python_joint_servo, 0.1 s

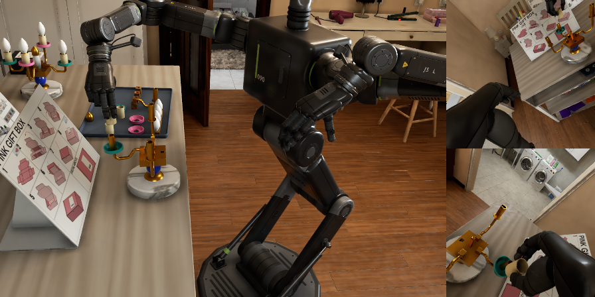R joints 104 43 -101 86 120 -58 -32, 517 -144 1098, -3 1 -100, 38 92 -1, 21, tips 15 28 124, 24 64 125, 6 66 125, -10 43 56, -22 42 51. L joints 68 121 -38 140 117 -64 9, 236 341 1184, 1 0 -100, -94 34 0, 96, tips 15 12 123, 21 -106 124, 4 -106 125, -13 -107 122, -28 -104 102. Torso joints 356. Base. Camera 858 912 1652, -49 -70 -52, -84 54 5
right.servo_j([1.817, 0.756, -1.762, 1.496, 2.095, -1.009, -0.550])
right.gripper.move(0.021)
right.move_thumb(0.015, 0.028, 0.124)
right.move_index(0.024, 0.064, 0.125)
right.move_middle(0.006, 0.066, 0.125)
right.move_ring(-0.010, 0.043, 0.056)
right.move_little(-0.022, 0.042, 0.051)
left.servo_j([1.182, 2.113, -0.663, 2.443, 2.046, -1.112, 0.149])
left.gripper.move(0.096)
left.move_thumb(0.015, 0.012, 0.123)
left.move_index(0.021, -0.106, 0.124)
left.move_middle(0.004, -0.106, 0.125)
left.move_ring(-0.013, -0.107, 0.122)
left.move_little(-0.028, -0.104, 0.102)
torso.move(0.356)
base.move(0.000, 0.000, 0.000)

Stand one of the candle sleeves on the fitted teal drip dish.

right.servo_j([1.825, 0.687, -1.768, 1.453, 2.075, -0.986, -0.481])
right.gripper.move(0.007)
right.move_thumb(0.015, 0.035, 0.122)
right.move_index(0.023, 0.062, 0.124)
right.move_middle(0.006, 0.062, 0.124)
right.move_little(-0.021, 0.041, 0.052)
left.servo_j([1.182, 2.112, -0.662, 2.443, 2.047, -1.113, 0.149])
